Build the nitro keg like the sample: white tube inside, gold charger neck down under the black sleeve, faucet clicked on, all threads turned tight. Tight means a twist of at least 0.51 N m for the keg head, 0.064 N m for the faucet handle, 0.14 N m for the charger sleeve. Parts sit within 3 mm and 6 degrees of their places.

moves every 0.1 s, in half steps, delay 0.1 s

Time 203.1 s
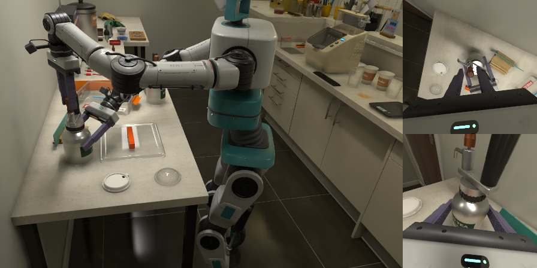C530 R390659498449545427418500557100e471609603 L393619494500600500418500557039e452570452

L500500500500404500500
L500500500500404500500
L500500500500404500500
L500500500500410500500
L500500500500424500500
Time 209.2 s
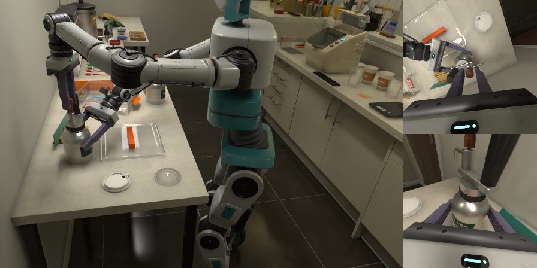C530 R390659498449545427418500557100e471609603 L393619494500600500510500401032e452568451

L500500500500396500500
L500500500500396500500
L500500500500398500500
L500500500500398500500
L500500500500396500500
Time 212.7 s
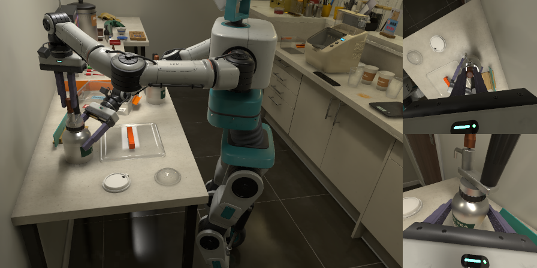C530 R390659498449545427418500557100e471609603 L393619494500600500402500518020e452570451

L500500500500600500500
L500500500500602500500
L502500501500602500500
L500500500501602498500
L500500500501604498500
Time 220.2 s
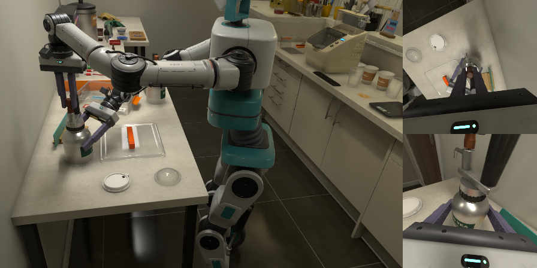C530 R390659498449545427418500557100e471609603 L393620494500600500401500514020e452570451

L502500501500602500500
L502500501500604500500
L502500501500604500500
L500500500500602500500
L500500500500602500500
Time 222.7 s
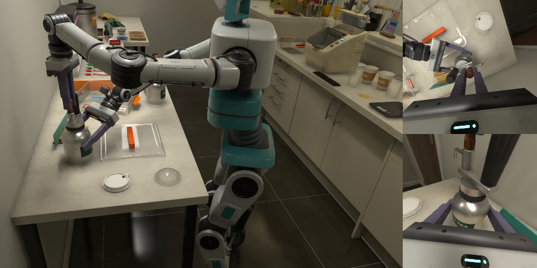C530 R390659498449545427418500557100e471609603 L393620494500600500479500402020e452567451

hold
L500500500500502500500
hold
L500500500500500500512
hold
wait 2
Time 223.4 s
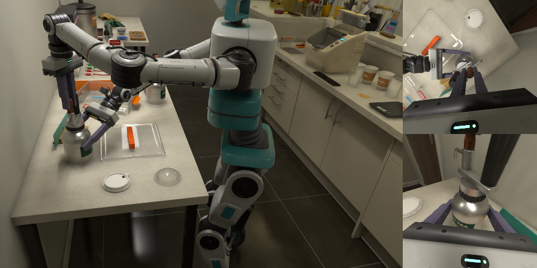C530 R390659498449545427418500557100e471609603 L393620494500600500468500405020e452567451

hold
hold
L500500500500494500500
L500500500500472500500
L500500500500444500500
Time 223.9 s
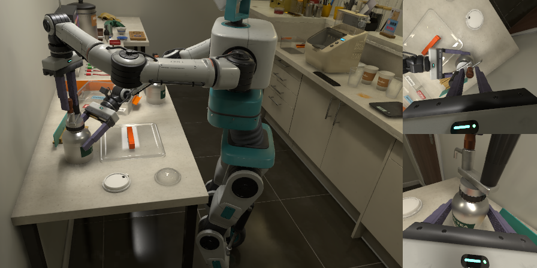C530 R390659498449545427418500557100e471609603 L393620494500600500472500404032e452567451

L500500500500420500500
L500500500500406500500
L500500500500398500500
L500500500500396500500
L502500501500396500500
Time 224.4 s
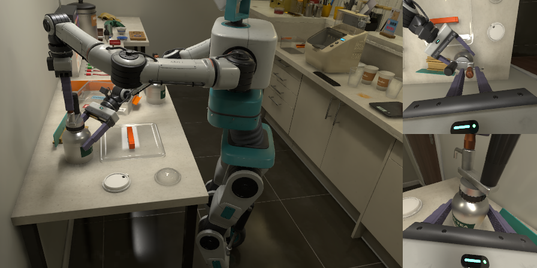C530 R390659498449545427418500557100e471609603 L393620494500600500551500414032e452568451

L502500501500398500500
L500500500500398500500
L500500500500396500500
L500500500500396500500
L500500500500396500500
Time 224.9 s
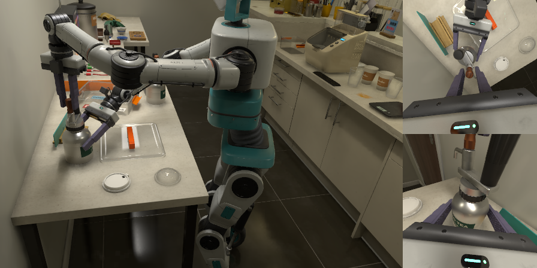C530 R390659498449545427418500557100e471609603 L393620494500600500600500494032e452568451

L500500500500396500500
L500500500500398500500
L500500500500398500500
L500500500500396500500
L500500500500396500500
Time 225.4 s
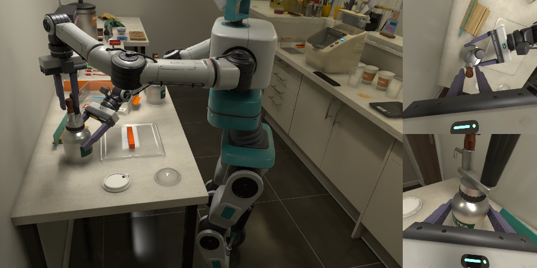C530 R390659498449545427418500557100e471609603 L393620494500600500561500579032e452569451

L500500500500396500500
L500500500500398500500
L500502500500398500500
L500502500500396500500
L500500500500396500500
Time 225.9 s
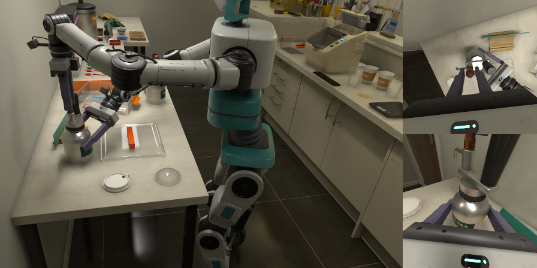C530 R390659498449545427418500557100e471609603 L393620494500600500468500595032e452569451

L500498500498396499500
L500500500498398499500
L500500500500398500500
L501500498500398500500
L499500497500412500500
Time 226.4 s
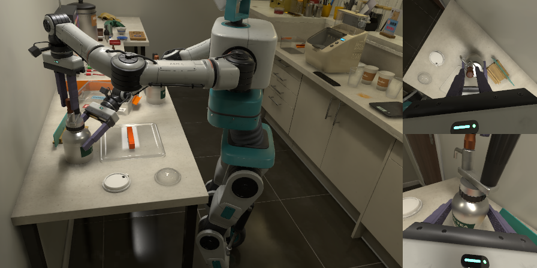C530 R390659498449545427418500557100e471609603 L393620494500600500404500527032e452570451

L500500500500430500500
L499500502500460500500
hold
L500500500500498500500
L500500500500500500485
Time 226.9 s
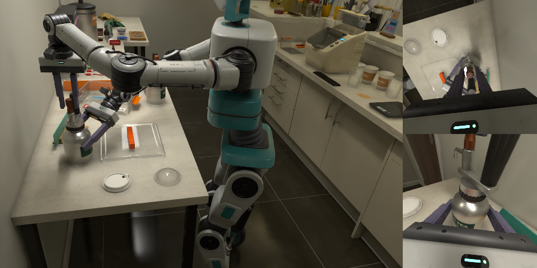C530 R390659498449545427418500557100e471609603 L393620494500600500401500485032e452570451

hold
hold
hold
hold
hold
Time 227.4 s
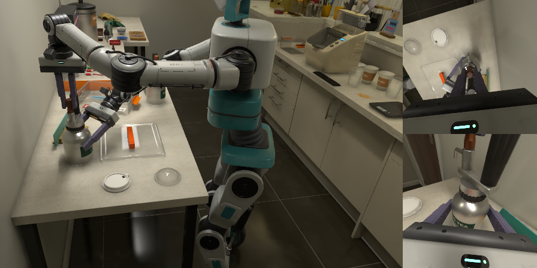C530 R390659498449545427418500557100e471609603 L393620494500600500401500485020e452570451

L503500499500504500500
L503500499500528500496
L500500500500556500500
L500500500500580500500
L500500500500596500500
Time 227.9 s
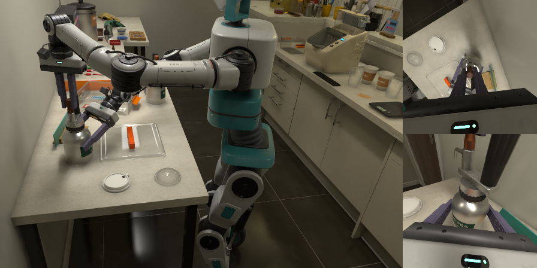C530 R390659498449545427418500557100e471609603 L393620494500600500403500523020e452570451

L502500501500602500500
L500500500500604500500
L500500500500604500500
L500500500500602500500
L502500501500602500500
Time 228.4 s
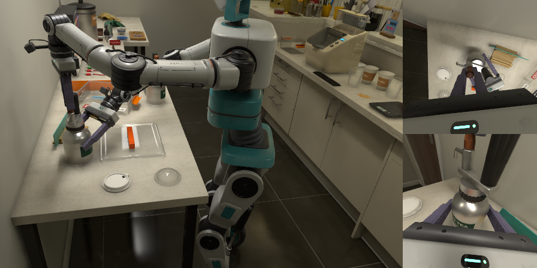C530 R390659498449545427418500557100e471609603 L393620494500600500463500593020e452569451

L502500501500604500500
L502500501500604500500
L500500500501604498500
L500500500501604498500
L502500501500604500500
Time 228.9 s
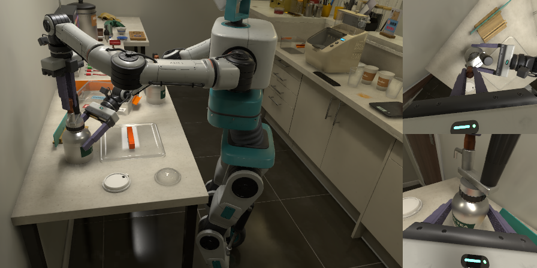C530 R390659498449545427418500557100e471609603 L393620494500600500557500582020e452569451

L503500499502604501500
L500500500503604499500
L500500500501602498500
L502500501500602500500
L503500499500604500500
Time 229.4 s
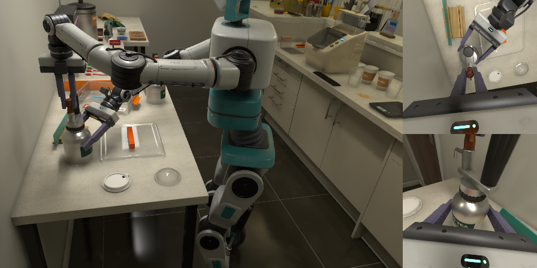C530 R390659498449545427418500557100e471609603 L393620494500600500600500499020e452568450

L501500498500604500500
L500500500498604499500
L500500500498604499500
L502500501500604500500
L503500499500602500500
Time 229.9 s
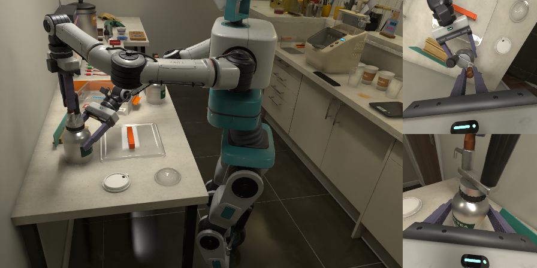C530 R390659498449545427418500557100e471609603 L393620494500600500555500416020e452568450

L502500501500602500500
L500500500501602498500
L500500500501590498500
L500500500500570500500
L502500501500540500500
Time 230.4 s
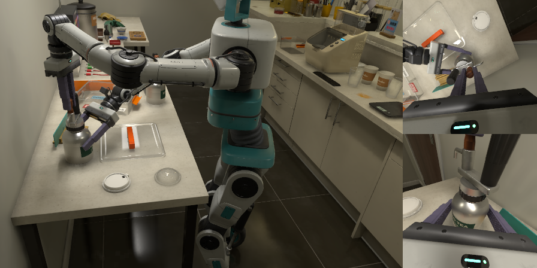C530 R390659498449545427418500557100e471609603 L393620494500600500473500404020e452568451

hold
hold
L500500500500500500512
hold
hold
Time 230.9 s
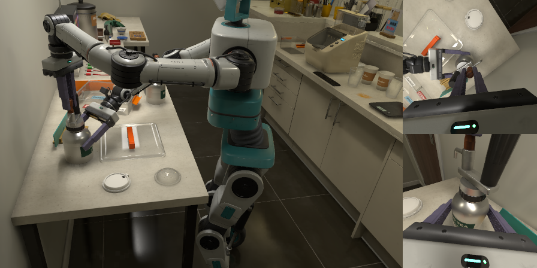C530 R390659498449545427418500557100e471609603 L393620494500600500467500406031e452568451

hold
L500500500500494500500
L500500500500470500500
L500500500500444500500
L500500500500420500500
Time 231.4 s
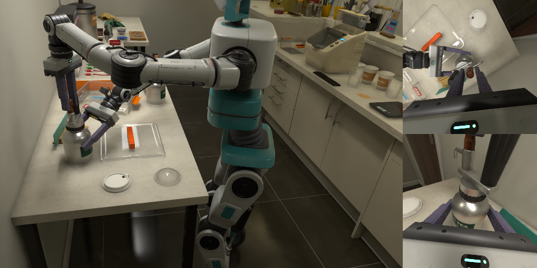C530 R390659498449545427418500557100e471609603 L393620494500600500488500401032e452568451

L500500500500404500500
L500500500500398500500
L500500500500398500500
L500500500500398500500
L500500500500396500500
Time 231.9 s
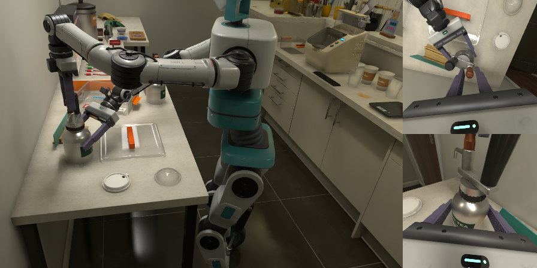C530 R390659498449545427418500557100e471609603 L393620494500600500573500432032e452568451

L500500500500396500500
L500500500500396500500
L500500500500396500500
L500500500500398500500
L500500500500398500500
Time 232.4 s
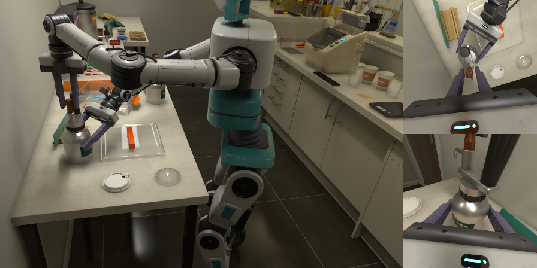C530 R390659498449545427418500557100e471609603 L393620494500600500597500523032e452568451

L500500500500396500500
L500500500500396500500
L500500500500396500500
L500500500500396500500
L500500500500398500500
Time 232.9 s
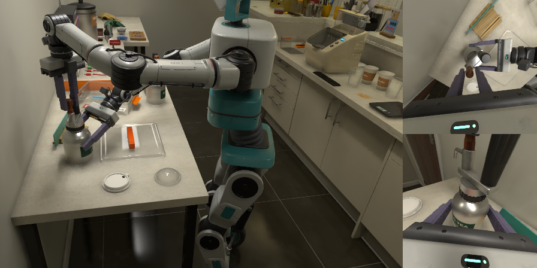C530 R390659498449545427418500557100e471609603 L393620494500600500535500594032e452569451

L500500500500398500500
L501500498500396500500
L501500498500396500500
L500500500500396500500
L499500502498396499500
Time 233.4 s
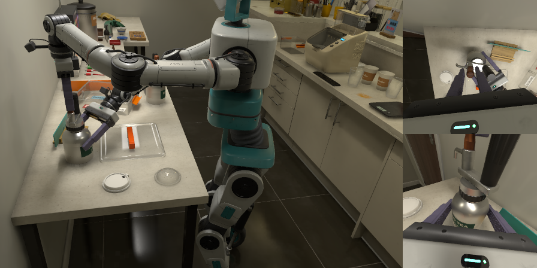C530 R390659498449545427418500557100e471609603 L393620494500600500442500581032e452570451

L499500502498398499500
L500500500500398500500
L501500498500398500500
L501500498500410500500
L500500500500430500500
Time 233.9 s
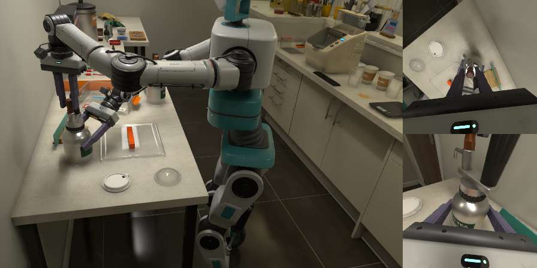C530 R390659498449545427418500557100e471609603 L393620494500600500400500502032e452570451

L500500500500460500500
hold
hold
L500500500500502500468
hold
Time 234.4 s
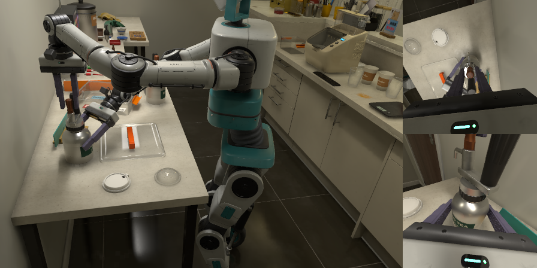C530 R390659498449545427418500557100e471609603 L393620494500600500401500485032e452570451

L500500500500500500500
hold
hold
hold
L502500501500504500500
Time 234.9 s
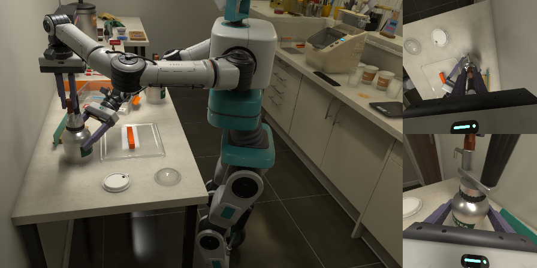C530 R390659498449545427418500557100e471609603 L393620494500600500401500485020e452570451

L502500501500528500500
L500500500500556500500
L500500500500580500500
L500500500500594500500
L502500501500600500500
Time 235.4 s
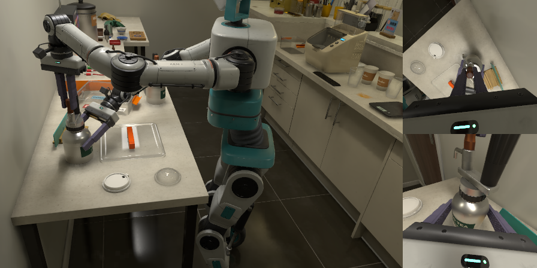C530 R390659498449545427418500557100e471609603 L393620494500600500408500540020e452570451

L502500501500602500500
L502500501500602500500
L500500500501602498500
L500500500501602498500
L502500501500602500500
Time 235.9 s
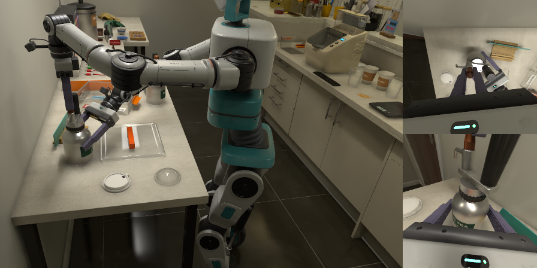C530 R390659498449545427418500557100e471609603 L393620494500600500480500598020e452569451

L503500499500602500500
L503500499501602498500
L500500500501602498500
L502500501500602500500
L502500501500602500500
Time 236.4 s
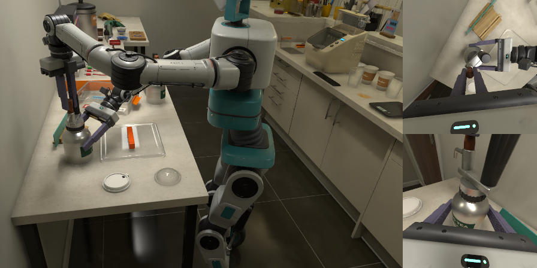C530 R390659498449545427418500557100e471609603 L393620494500600500569500572020e452569451

L503500499501602498500
L500500500501602498500
L500500500501602498500
L503500499500602500500
L502500501500602500500
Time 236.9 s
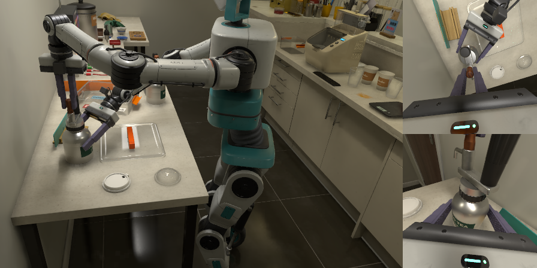C530 R390659498449545427418500557100e472609603 L393620494500600500599500485020e452568450

L502502501500590500500
L502502501501572498500
L503502499499542497500
L500502500498516499500
hold
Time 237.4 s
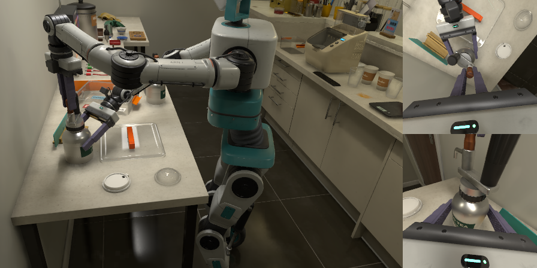C530 R390659498449545427418500557100e471609603 L393620494500600500578500438020e452568451

hold
R500500500500500500525 L503502499500502500519
hold
hold
hold
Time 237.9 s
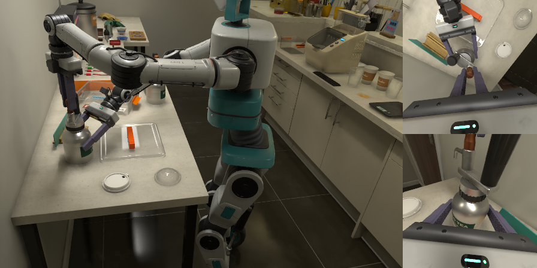C530 R390659499449545427418500557123e472609603 L393620494500600500578500437039e452568451

hold
hold
R502498501 L498496499
R507494508 L498486499
R513486519 L500472500
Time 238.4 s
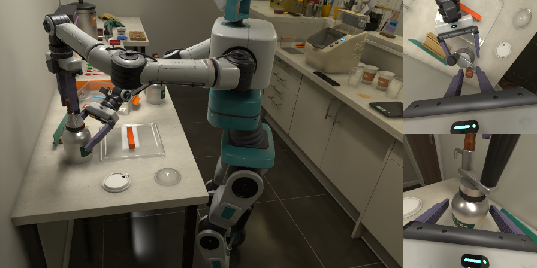C530 R390658499449545427418500557125e472609604 L393619494500600500578500437039e452567451

R528472536 L502448501500498500500
R538460552 L503432497503494499500
R541454564 L514444478509474495500e509466480
R540454568501502498500 L524470456513452490540e521482448
R522462578504512495500 L531488441517440490540
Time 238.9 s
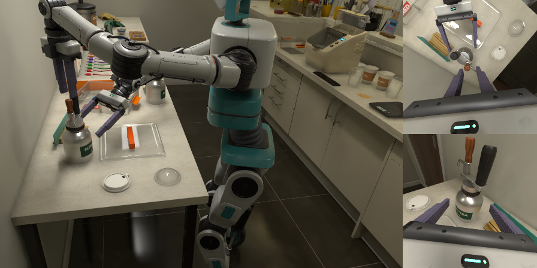C530 R399648514448546428419500558125e478610623 L396606489503600506588500453039e455561447

R504472589508522493500e531496558 L531494440521434492540
R492480597510528491500e524492548 L531494440524432495540
R485484598511532490500e521492540 L530494439525432498540
R482484599509532489500e518490534 L528494438524432500540
R482484599509532489500e515484531 L526494437523432502533
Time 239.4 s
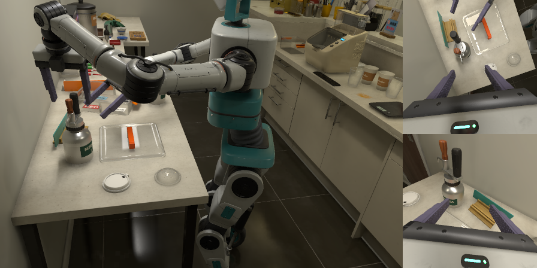C530 R397641540436556447437500577125e485608636 L404604472495596528599501516112e470566421

R484486596508532488500e510482526 L524494436524432506500
R486488586507528490500e508482521 L522492435523432508500
R488490565506522492500 L522494435519434511500
R493494541504514495500 L520494436517438512500
R496498518 L520494436516440514500
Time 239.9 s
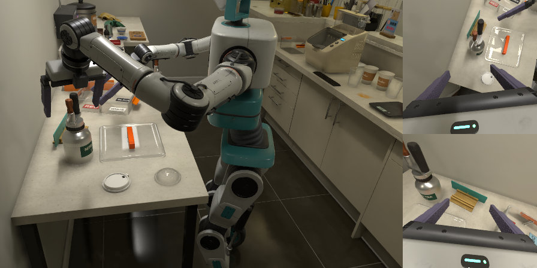C530 R394638560431564466456500590125e487604641 L410603455465588534570501571124e497570402

L519492438513442515500
R500500500 L518492440511446516500
L518494440508448517500
L517494442506448516500
L517494442504450515500
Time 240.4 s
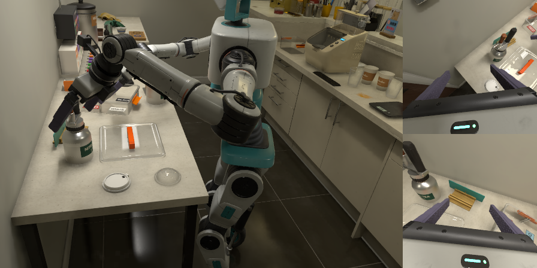C530 R394638561431564467456500590125e487604641 L416601438438577516525500597124e522571396

L517494442502452516500
L518494445502454516500e546502501
L517494446500456515500e535506500
L517494448498458514500
L514496460498468510500
